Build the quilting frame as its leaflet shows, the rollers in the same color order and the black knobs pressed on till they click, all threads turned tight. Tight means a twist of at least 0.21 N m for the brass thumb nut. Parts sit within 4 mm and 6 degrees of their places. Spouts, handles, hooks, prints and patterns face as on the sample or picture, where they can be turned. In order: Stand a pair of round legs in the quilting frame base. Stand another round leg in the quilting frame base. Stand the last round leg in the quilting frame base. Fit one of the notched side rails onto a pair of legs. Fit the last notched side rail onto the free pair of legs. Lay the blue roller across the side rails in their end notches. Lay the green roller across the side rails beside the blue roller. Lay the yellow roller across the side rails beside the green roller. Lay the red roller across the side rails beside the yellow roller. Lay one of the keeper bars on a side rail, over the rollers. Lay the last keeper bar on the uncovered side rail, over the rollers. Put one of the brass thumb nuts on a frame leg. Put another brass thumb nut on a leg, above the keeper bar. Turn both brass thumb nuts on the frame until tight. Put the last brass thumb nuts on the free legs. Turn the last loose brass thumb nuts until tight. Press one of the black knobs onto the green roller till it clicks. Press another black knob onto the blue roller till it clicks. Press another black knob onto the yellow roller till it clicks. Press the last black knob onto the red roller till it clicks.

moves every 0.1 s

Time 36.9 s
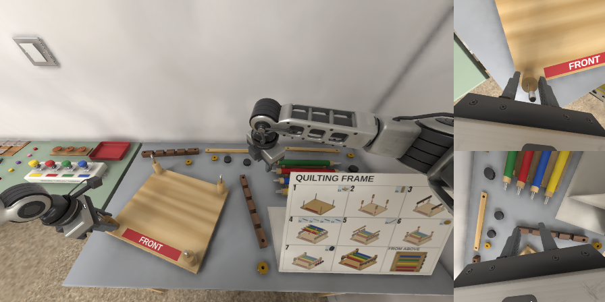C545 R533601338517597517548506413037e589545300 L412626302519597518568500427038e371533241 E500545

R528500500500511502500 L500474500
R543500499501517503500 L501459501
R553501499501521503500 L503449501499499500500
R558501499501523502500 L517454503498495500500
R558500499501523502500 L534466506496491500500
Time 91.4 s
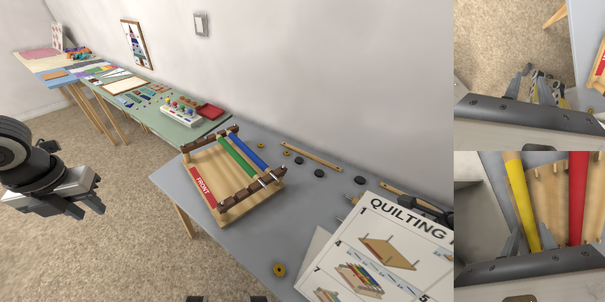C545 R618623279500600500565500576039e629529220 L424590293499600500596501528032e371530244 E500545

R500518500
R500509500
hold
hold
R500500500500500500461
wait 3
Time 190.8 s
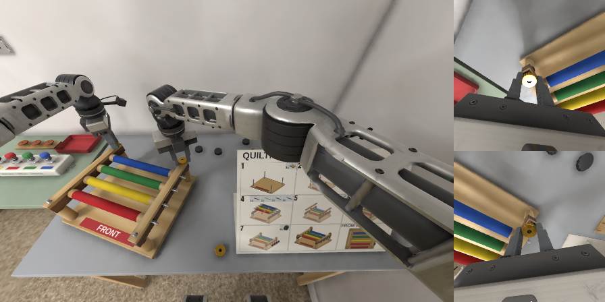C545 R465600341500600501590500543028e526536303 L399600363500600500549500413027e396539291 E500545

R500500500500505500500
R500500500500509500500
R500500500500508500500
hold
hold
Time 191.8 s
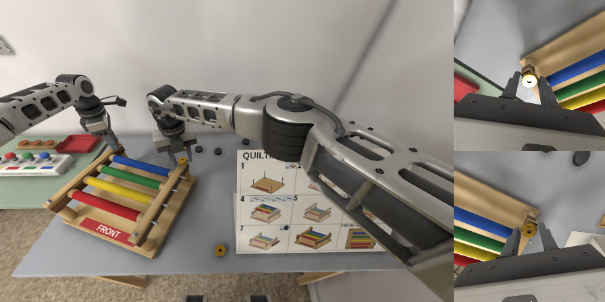C545 R465600341500600501594500535038e526536303 L399600363500600500548500412038e396539291 E500545

R500491500 L500491500
R500481500 L500482500
R500473500 L500473500
R500469500 L500469500
R500472500 L500472500
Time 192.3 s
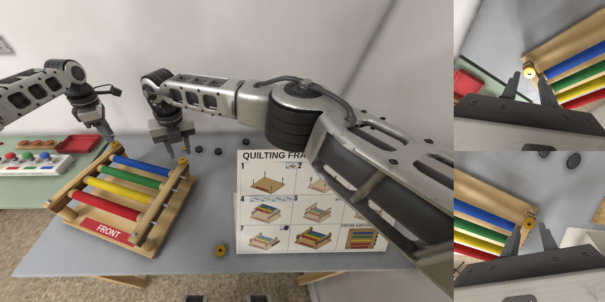C545 R465589341500600501594500535038e527531303 L399589363500600500547500412038e395535291 E500545

R500480500 L500480500
R500490500 L500489500
R500496500
hold
hold
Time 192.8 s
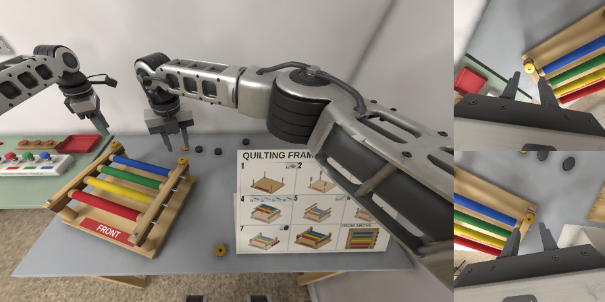C545 R465583341500600501594500535038e527527303 L399584363500600500547500412038e395533291 E500545

B500500499
B501500490
B502500474
L502500501 B504500457
B505500444
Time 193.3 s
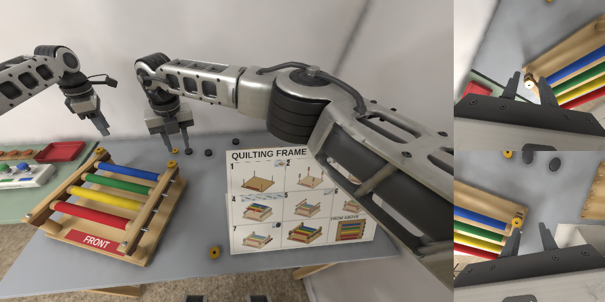C545 R465583341500600501594500535038e525528304 L399584363500600500547500412038e394533288 E500545

R501501501 B506500437
R501500500 L500500500 B506499438
L500500500 B505499445
B504500457
B502500474
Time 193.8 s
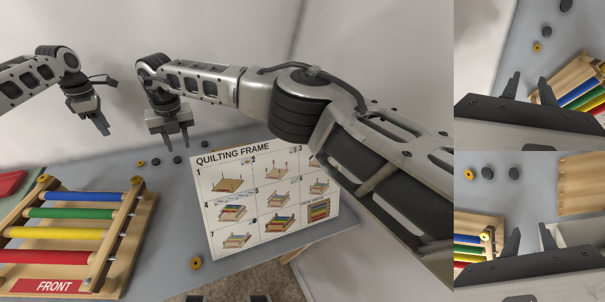C545 R465583341500600501594500535038e526528304 L399584363500600500547500412038e394533290 E500545

R498500500 L498500499
R498500499 L498500498
hold
hold
hold
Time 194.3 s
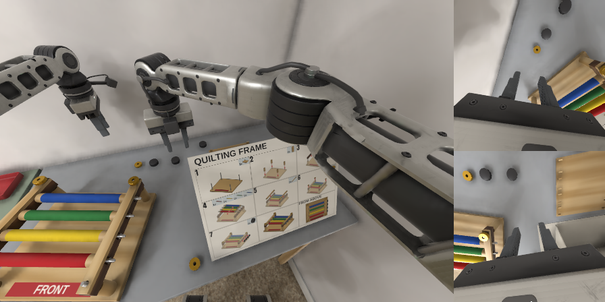C545 R465583341500600501594500535038e527528303 L399584362500600500548500412038e395533291 E500545

hold
hold
R500485500500500500507 L500502500500496500508
R500468500500499500500 L501503500500492500500
R501453498500496500500 L502504500500489500500
R501448494500489500500 L502505500500487500500
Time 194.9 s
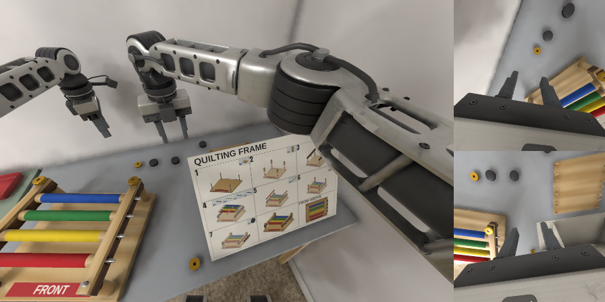C545 R465571341500600501593500537045e527521303 L399585362500600500556500417046e395534291 E500545

R503458487500476500500 L502506500500485500500
R504474481500464499500 L502507500500482500500
R506488479500458499500 L503508500500481500500
R505496478499457499500 L503508500500481500500
R505500478499457500500 L503507500500481500500
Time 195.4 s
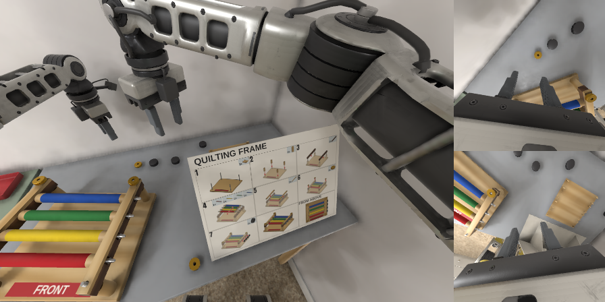C545 R467558331500600501552499585045e533514304 L400589362500600500580500440046e395536291 E500545

R505501478499457500500 L503507500500481500500
R506500478500457500500 L503508500500481500500
R505500478500457499500 L503508500500481500500
R505501479500457499500 L502507500500480500500
R505501478499457499500 L502508499500480500500
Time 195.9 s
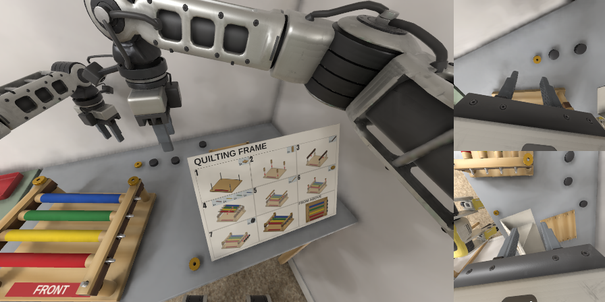C545 R470558319500600501474499597045e540515306 L402593362500600500596500473046e395538291 E500545

R505500478499457500500 L502508499500481500500e499500499
R505500478499457500500 L502507500500481500500
R505500479500458500500 L503507501500481500500
R505500478500457500500e506493500 L504508500500481500500
R505500478500457499500e504492499 L503507500500481500500
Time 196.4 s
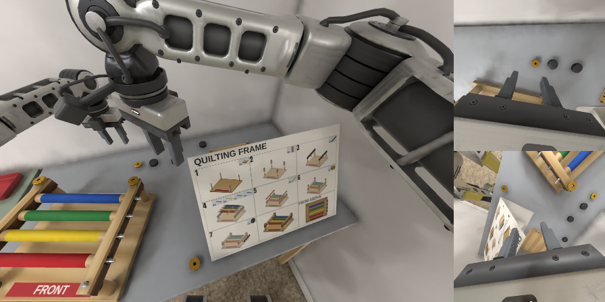C545 R472559307499600501412499548045e544515307 L403597362500600500600500509046e396540291 E500545

R506500478500457499500 L502507499500480500500
R505500478499457500500 L503508500500480500500
R505500478499457500500 L503508500500481500500
R505500478500457499500e501499500 L503508500500481500500
R505500478500457499500e503492499 L503508500500481500500
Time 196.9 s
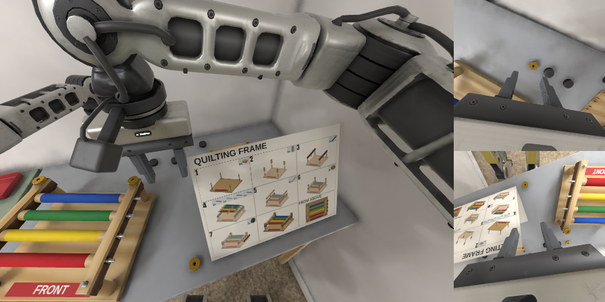C545 R475558295500600501405500470045e545515307 L405601362500600500590500544046e396542291 E500545

R505500478500457500500e501494499 L503508500500481500500
R505500479499457500500 L503507500500481500500
R505500479499457499500 L502507500500481500500
R505500478500457499500 L502508500500481500500
R505502478500457500500 L502508500500480500500
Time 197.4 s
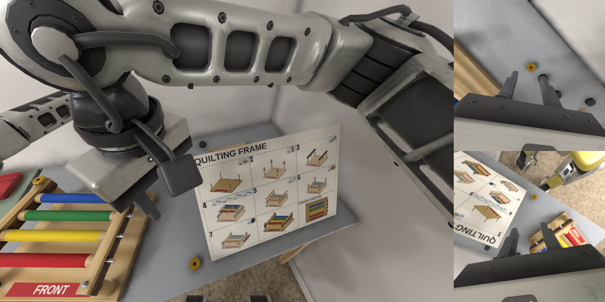C545 R478558283500600500456500410045e545516307 L406605362500600500568500573046e397544291 E500545

R505507479500459500500 L503507500500480500500
R504525482499465500500 L503507500500481500500
R503543486499472500500 L503508499500481500500
R502554492500484500500 L503508500500481500500e501501500
R501558497 L503508500500481500500e501500500
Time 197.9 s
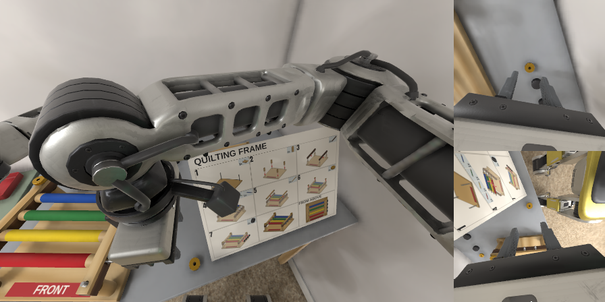C545 R480575275500600500512500401045e543527308 L408610362500600499537500593046e398546291 E500545

R500559500 L503507500501481500500
R500559500 L502508500500483500500
R500559500500500500500 L501507500500485500500
R500556500 L502509500500487500500
R500546501 L501510500500492500500
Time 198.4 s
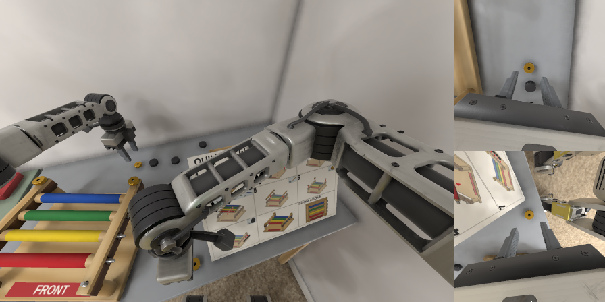C545 R480607275500600500513500401045e543542307 L409614362500600500508500600046e399548291 E500545

R500534500 L501509500500497500500
R500519500 L500505500
hold
R500500500 L500500500500500500500
hold
R500502500 L500503500
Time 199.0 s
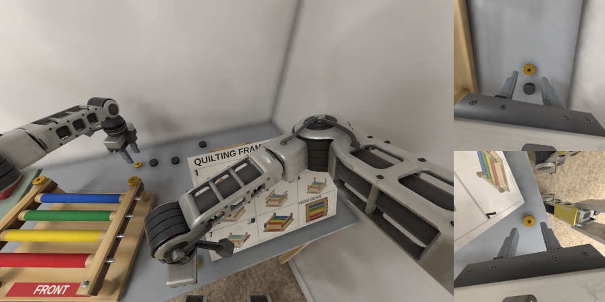C545 R480617275500600500513500401045e543547306 L409616362500600500505500600046e400549291 E500545

R500514500 L500515500
R499527500 L500528499
R499529500 L500530499
R500523500 L499523500
R500512500 L500512500
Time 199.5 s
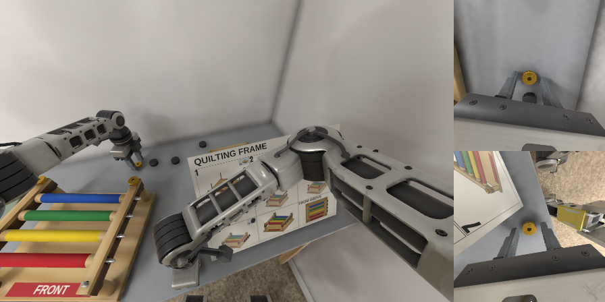C545 R480628275500600500513500401045e542552304 L409628362500600500505500600046e403554292 E500545

R500504500 L500504500
hold
hold
R500499500500500500460 L500500500500500500460
R500499500500500500460 L500500500500500500460
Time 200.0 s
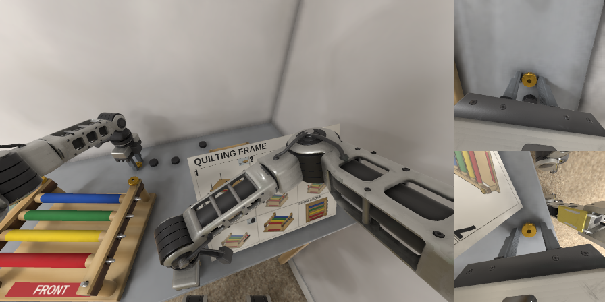C545 R479629275500600500513500401029e542553304 L409629362500600500505500600028e404555292 E500545

R500500500500500500460 L500500500500500500465
R501500500500500500490
R500499500500500500490 L500498500
R500494501500500500490 L500486500
R500487501 L500471500
R500479500 L500457500e486480497
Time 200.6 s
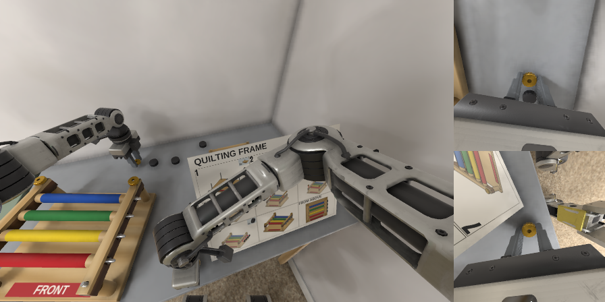C545 R480626275500600500513500401027e542551305 L409623362500600500505500600028e401552292 E500545

R500474499 L500449500e487477498
R500474500 L500445499e489476499
R500476500 L500447499
R500480500 L500456500
R500485500 L500468500
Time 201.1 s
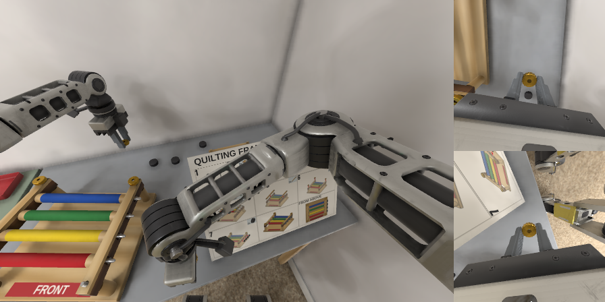C545 R480613275500600500513500401027e543545307 L409596362500600500505500600028e396541291 E500545

R500493500 L500483500
hold
hold
R500500500
L500500500 B500500501
B500500507
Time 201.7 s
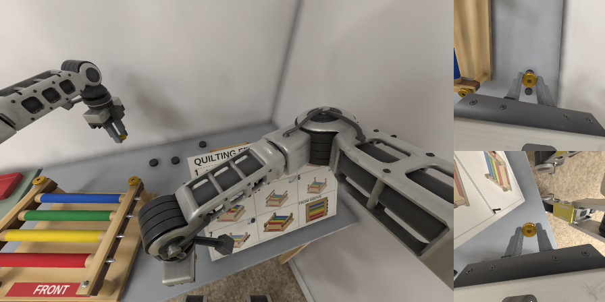C545 R480611275500600500513500401027e543544307 L409591362500600500505500600028e396539291 E500545

B500500518
B500500532
L499500499 B500500544
L498500499 B500500554
B500500563
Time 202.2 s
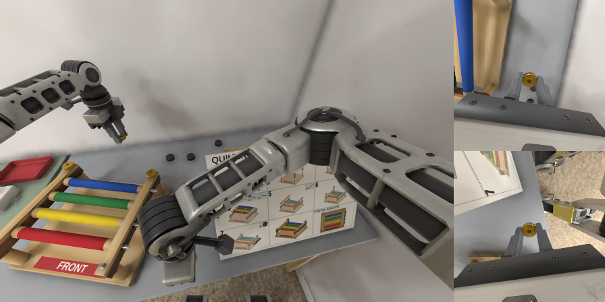C545 R480611275500600500513500401027e543544307 L409591361500600500505500600028e396539291 E500545

R499500499 B500500570
B500500574
B500500575
B500500574
B500500571
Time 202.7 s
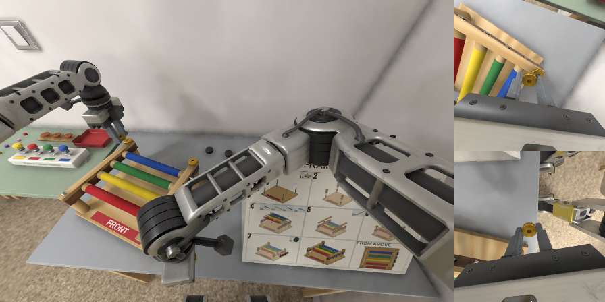C545 R479611275500600500513500401027e543544307 L409592361500600500505500600028e396539290 E500545

B500500566
B500500558
B500500548
B500500537
B500500525
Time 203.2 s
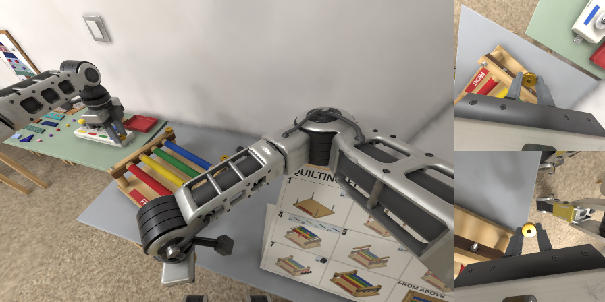C545 R479611275500600500513500401027e543544307 L409592361500600500505500600028e396539291 E500545

R501499501 L501499501 B500500511
L502499501
hold
hold
hold
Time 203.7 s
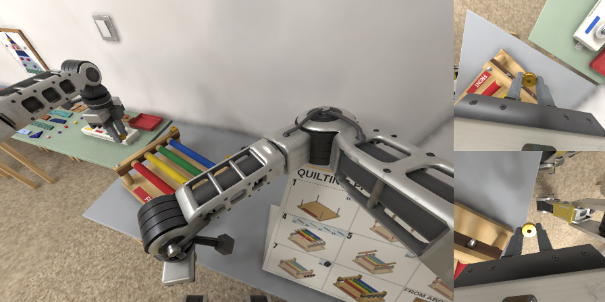C545 R480611275500600500513500401027e543544307 L409591362500600500505500600028e396539291 E500545

R495490508500504500500 L501498490500492500500
R490480517500509500500 L503496480500484500500
R486470524500513500500 L504494470500476500500
R484465529500515500500 L505492464500471500500
R482462532500516500500 L506492461500469499500
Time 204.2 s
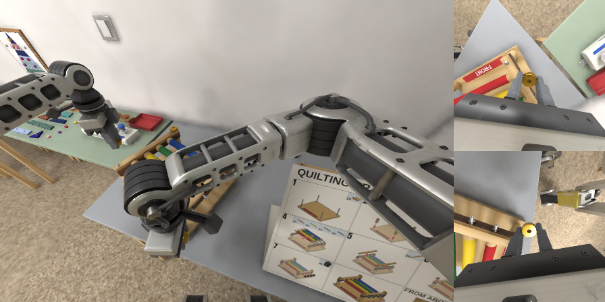C545 R474599285500600500495500400027e542538308 L411589350499600501472499596028e387540282 E500545

R482465530500516500500 L505494463499471499500
R486480523501512500500 L504503473499479499500
R491495516501508500500 L503510485499487500500
R496502508500504500500 L501509494
R499501503
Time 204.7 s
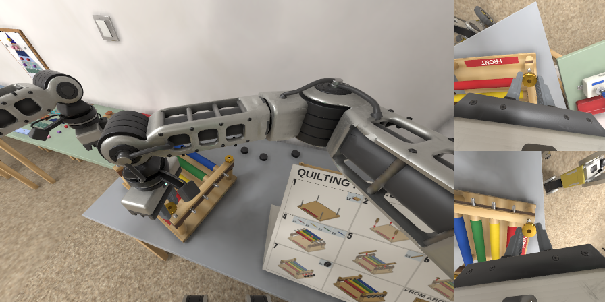C545 R468590296500600500476500403027e539533307 L412590338500600500442500581028e381540273 E500545

hold
R500500500
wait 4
R500501500
hold
R500500500
hold
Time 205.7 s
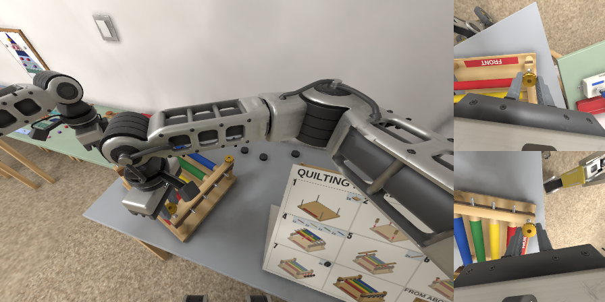C545 R468591296500600500476500403027e539533307 L412590338500600500442500582028e381540273 E500545

R500504500 L500505500
R500511500 L500513500501499500500
R500515500501501500500 L500516500
R500513500 L500513500
R500510500500500500500 L500510500
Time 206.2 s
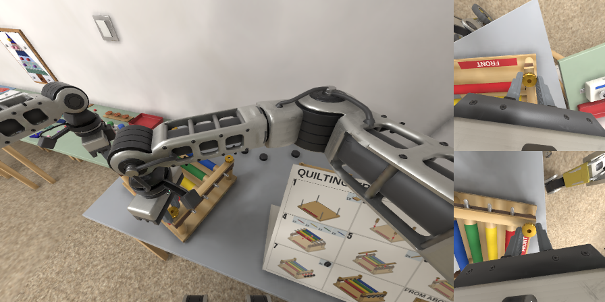C545 R468596296500600501475501403027e539536307 L412597338500600500441500581028e381542272 E500545

R500509500 L500510500
R500507500 L500507500
hold
L500501500
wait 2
R500501500500524500500 L500501500500524500500e499496500
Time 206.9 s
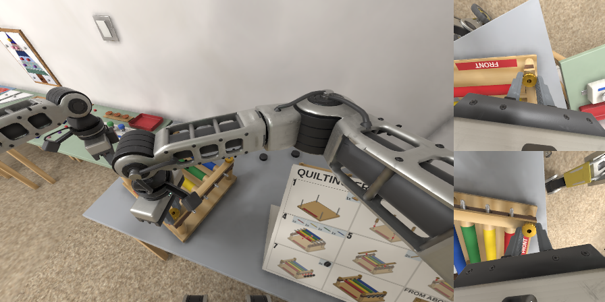C545 R468598296500600500475500403027e539537307 L412599338500600500442500581027e381543272 E500545

R500501500500548500500 L500501500500548500500
R500501500500557500500 L500501500500558500500
R500501500500558500500 L500501500500558500500
R500501500500558500500e501509499 L500501500500558500500
R500501500500558500500 L500501500500558500500
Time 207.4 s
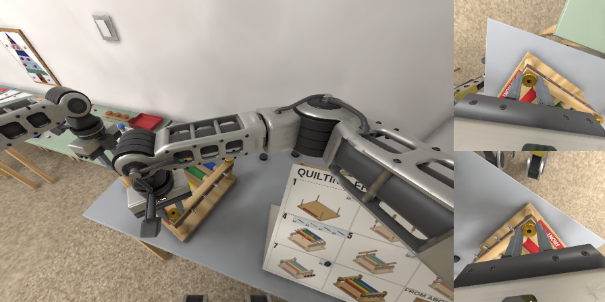C545 R468598296500600500406500466027e539539307 L412599338500600500536500593027e381542272 E500545

R500501499500559500500 L500501500500559500500e499496499
R500501499501559500500 L500501500500559500500
R500501499501558500500 L500501499500558500500
R500501499500558500500 L500501499501558500500
R500501499500559500500 L500501499501559500500
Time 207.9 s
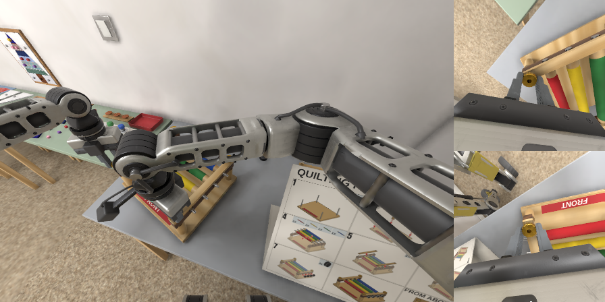C545 R468598296500600500426500567027e539542306 L412599338500600500599500512027e381541272 E500545

R500501499500559500500e501511498 L500501499500559500500
R500501499500558501500 L499501499500558500500
R500501499500558501500 L499501499500558501500e499497499
R500501499500559500500 L499501499500558501500
R499501499501559500500 L499501500500558501500
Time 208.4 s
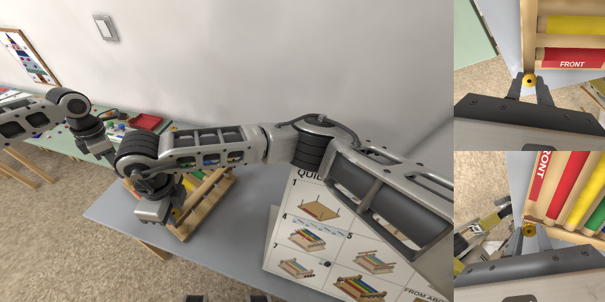C545 R468598296500600500524500597027e540547305 L412599338501600500557500418027e381540272 E500545

R499501499501558500500 L499501500500558501500
R499501500500558500500e499513496 L499501500501558501500e499496500
R499501500500559500500 L499501500501559501500
R499501500501559500500e499506498 L499501500501559501500
R500501500501558500500e500500500 L499501500501558500500
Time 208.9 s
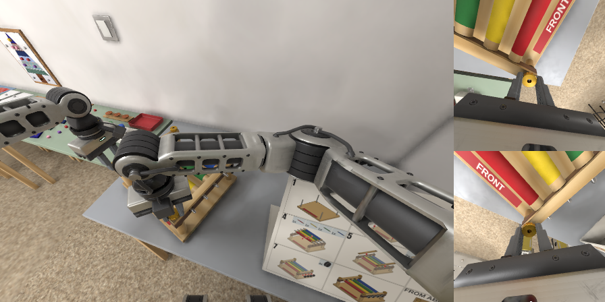C545 R468598296500600500597500525027e539552304 L412599338501600500454500411027e381539273 E500545

R500501500501558500500 L499501500501558500500
R500501500500559500500e499499500 L499501500501558500500
R500501500500559500500 L499501500501558500500
R500501500500558500500 L499501501501558500500
R500501500500555500500 L499501501501555500500
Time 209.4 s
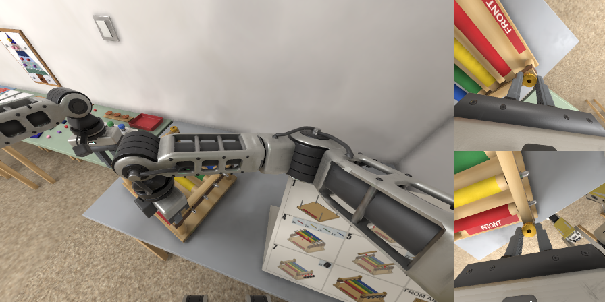C545 R468599296500600500568500427027e539553303 L412599338500600500400500499027e381539273 E500545

R500501500500535500500 L499501501501534500500
R500500501500497500500 L500500501500493500500
hold
hold
hold
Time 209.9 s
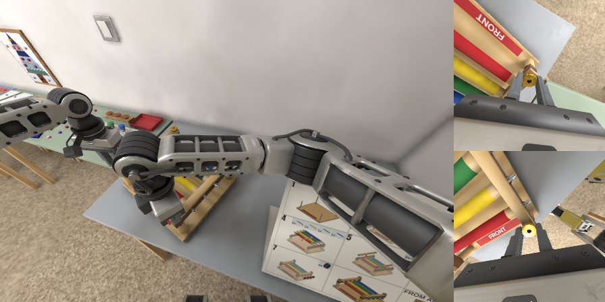C545 R468599296500600501557500418027e539554304 L412599338500600500401500513027e381539273 E500545

hold
hold
Re500495502
Re501491503
Re500502499
R500500501
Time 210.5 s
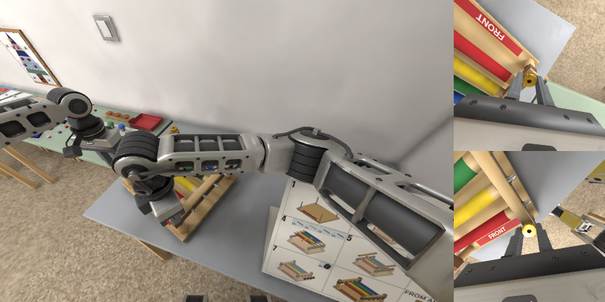C545 R468599296501600501557500418027e539553304 L412599338500600500401500513027e381539273 E500545

hold
hold
hold
Re501486505
Re501471509
Re500464509
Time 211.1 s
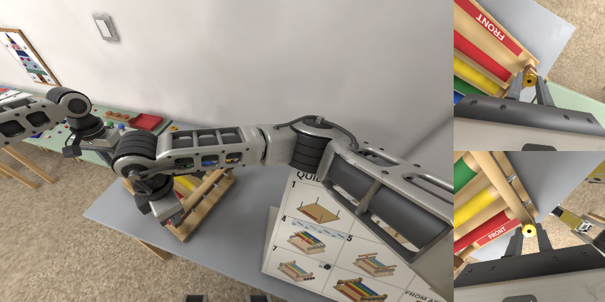C545 R468598296500600500557500418027e539548305 L412599338500600500401500513027e381539273 E500545

Re498465506
Re497465504
Re495465502
Re494464500 Le500500500
Re493469498
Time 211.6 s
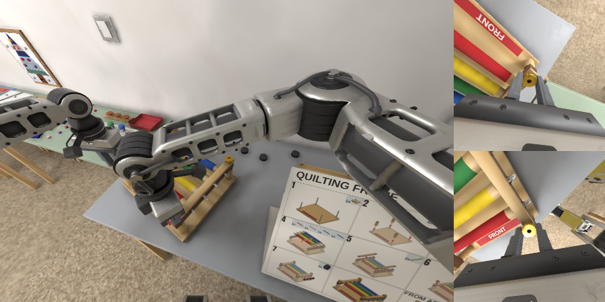C545 R468599296500600500557500418027e538529307 L412599338500600500401500513027e381539273 E500545

hold
hold
hold
R500501502500476500511 L500500501500476500511
R501501502499451500500 L499500501500452501500
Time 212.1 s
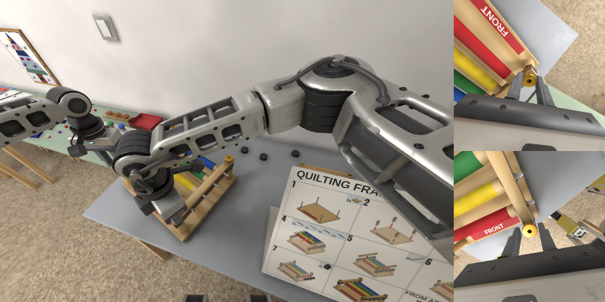C545 R468598296500600500575500434038e537525307 L412599338500600500401500489038e381539273 E500545

R501501501499442500500 L499500501500442501500
R500501500500441500500 L500501499499441500500
R500501499500441500500 L501501499500441500500e500499500
R500500499500441500500 L500501500500441500500
R500500500500441500500 L500500500500441500500
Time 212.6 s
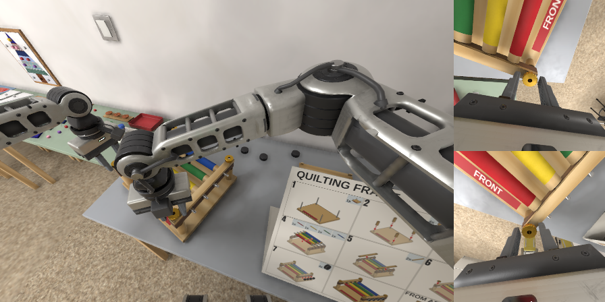C545 R468599296500600500593500536038e537527307 L412599338500600500464500407038e381540273 E500545

R500500500500441500500 L500500500500442500500
R500500500500441500500 L500500500500442500500
R500501500500441500500 L500501500500441500500e500499500
R500501500500442500500 L500501500500441500500
R500500500500442500500 L500500500500441500500
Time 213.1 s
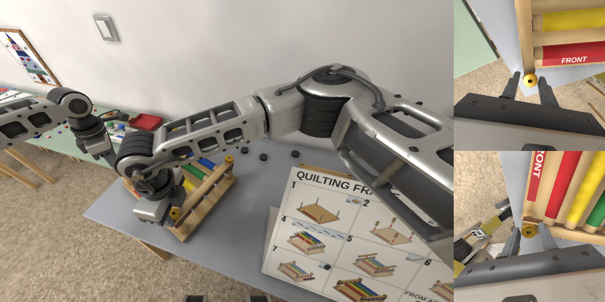C545 R468599296500600500511500599038e538528307 L412599338500600500566500425038e381541273 E500545

R500500500500441500500 L500500500500441500500
R500500500500441500500 L500500500500441500500
R500500500500441500500 L500500500500442500500
R500500500500441500500 L500500500500442500500e500500500
R500500500500441500500 L500500500500441500500
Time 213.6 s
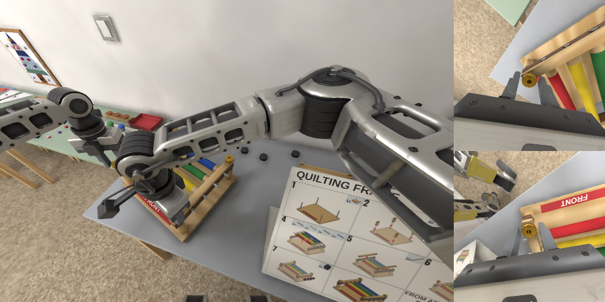C545 R468599296500600500416500555038e538528307 L412599338500600500597500524038e382542273 E500545

R500500500500441499500 L500500500500441500500
R500500500500441499500 L500501499500441500500
R499500500500441500500 L500500500500441500500e500500500
R500500500500442500500 L500500500500441500500
R500500500500442500500 L500500500500441500500
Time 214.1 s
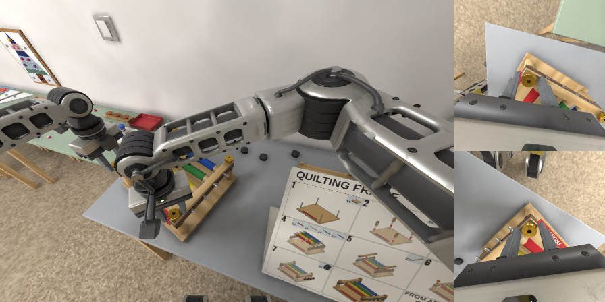C545 R468599296500600500413500451038e538529307 L412599338500600500523500597038e382543273 E500545

R500501500499441500500 L500500500500442500500
R500500500499441500500 L500500500500442500500
R500500500500441500500 L500500500500441500500e500498501
R500500500501445500500 L500500500500445500500
R500500500500465500500 L500500500500465500500
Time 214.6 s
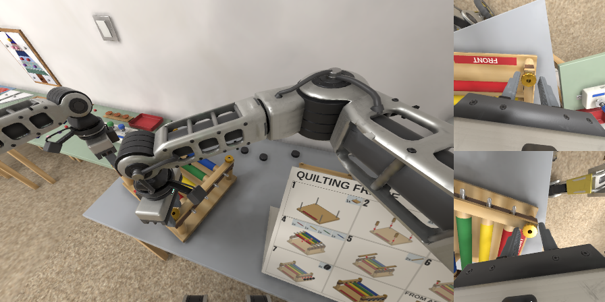C545 R468599296500600500498500400038e538529307 L412599338500600500428500570038e382543273 E500545

hold
hold
hold
R500501500501523500462 L500500500500523500462
R500501500501547500500 L500500500500546500500
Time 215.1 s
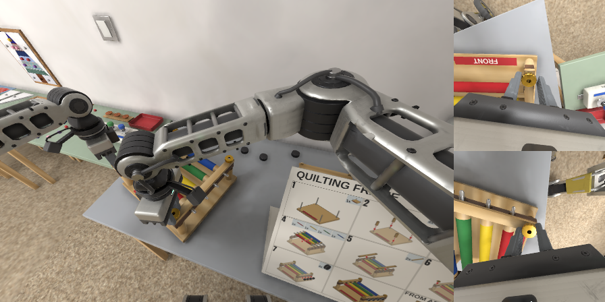C545 R468599296500600500479500402027e538529307 L412599338500600499442501582028e382544273 E500545

R500500501500556500500 L500500500500555500500
R500500501500556500500 L499500501500556500500
R500500501500556500500 L499500501500557500500
R500500501500556500500 L499500501501556500500
R500500501500557500500 L499500501500556499500e499495500
